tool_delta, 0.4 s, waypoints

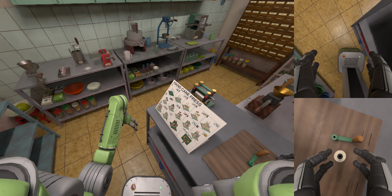R 635 561 80, -10 96 26, 75 -10 66, 54, tips 19 -35 146, 18 35 147, -18 35 147, -18 -35 147. L -145 626 325, 0 100 0, 100 0 -1, 126, tips 18 74 147, 18 -74 147, -18 -74 147, -18 74 147. Base. Camera 660, 0 72 69, 100 0 0

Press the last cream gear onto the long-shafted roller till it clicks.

R482493515511469505501t500500500i500500500m500500500r500500500 L501500500500500500500 B500500500
